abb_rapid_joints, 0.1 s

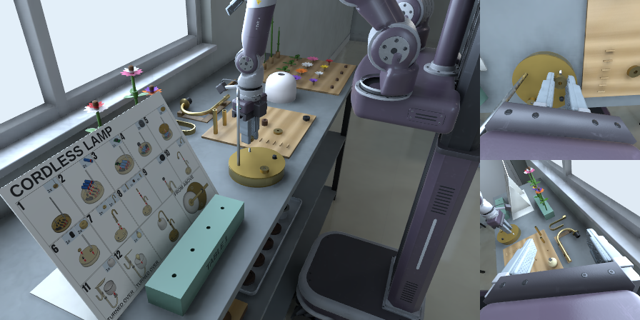R joints 16 27 56 29 -116 -77 -107, 606 -145 1122, 30 82 -49, 94 -34 -1, 94. L joints 10 37 16 116 -1 11 157, 383 246 882, -1 0 -100, -24 -97 0, 23. Torso joints 749. Base. Camera -8 1106 1421, 37 -75 -55, -90 -44 0
T_ROB_R: MoveAbsJ [16.3,26.6,55.9,29.1,-116.3,-76.7,-107.3], vmax, fine, tool0;
T_ROB_R: g_MoveTo 94.0;
T_ROB_L: MoveAbsJ [10.0,37.2,16.0,116.1,-1.0,11.3,157.4], vmax, fine, tool0;
T_ROB_L: g_MoveTo 23.5;
Set_torso [748.9];
Set_base [0.0,0.0,0.0];

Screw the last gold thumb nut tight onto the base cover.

T_ROB_L: MoveAbsJ [9.8,39.1,16.8,114.9,-1.0,9.7,157.6], vmax, fine, tool0;
T_ROB_L: g_MoveTo 16.8;
Set_base [0.1,0.0,0.0];
